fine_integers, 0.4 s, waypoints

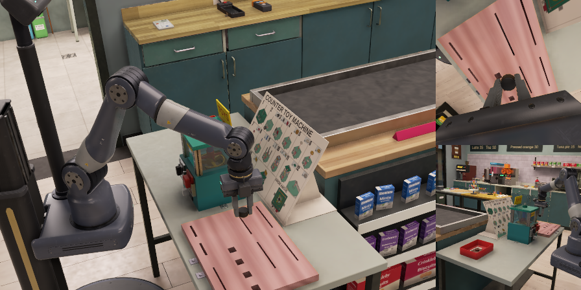R 522 -233 917, 0 0 -100, 100 8 0, 28. Base. Camera 376 -1390 1805, 7 87 -50, 99 -12 -7
52227,-23260,91662,21237,23102,30,2814,0,0,0

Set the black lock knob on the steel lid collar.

50181,-13115,103237,15379,27383,33,60,7,13,4
